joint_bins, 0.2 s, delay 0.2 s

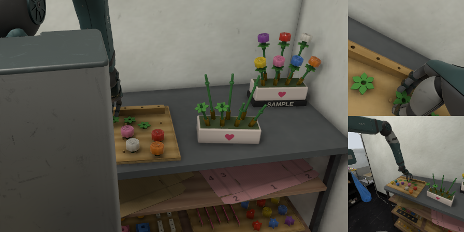R joints 19 80 85 -23 10, 620 -171 44, 5 9 -99, 89 -45 0, 26, tips 15 23 125, 24 59 126, 7 69 125. Torso joints 936. Base. Camera -433 -96 669, 83 -23 -51, -26 -97 2

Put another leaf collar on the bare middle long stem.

140 118 126 140 128 31 128 128 128 128 128 128 128 128 128 128 128 128 128
